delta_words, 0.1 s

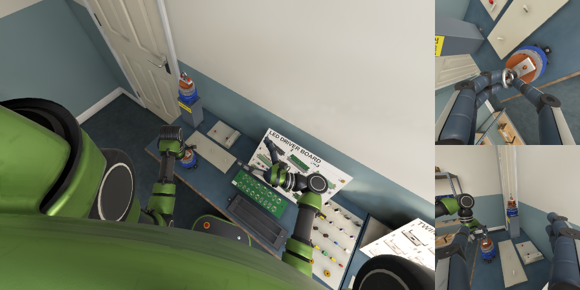R 140 627 297, -62 0 78, 78 0 62, 126, tips 0 -75 146, 12 74 147, -12 74 147. L -186 839 414, -5 87 50, 11 50 -86, 15, tips 0 16 146, 12 -16 147, -12 -15 146. Camera 1025, 0 89 46, 100 0 0

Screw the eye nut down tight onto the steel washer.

R right 0t500500500i500500500m500500500 L left 2 away 3 tipnear 1 cw 32 tipleft 1 close 3t500499500i500503499m500500500
